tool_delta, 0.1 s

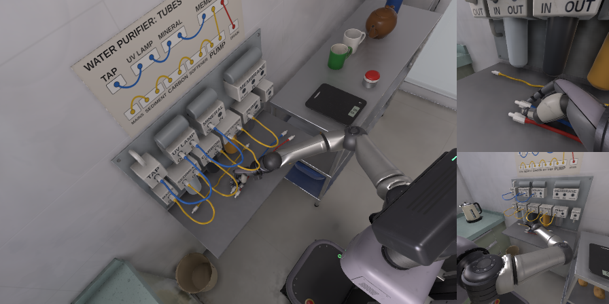R -115 964 412, -43 69 -58, -80 0 60, 3, tips 13 29 105, 13 51 106, 5 38 53, -8 36 47. Base. Camera 1786, -13 85 51, 99 15 0

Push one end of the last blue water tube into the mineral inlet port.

R514458494499509499497t502507498i501492498m500500501r500501501 B500500500
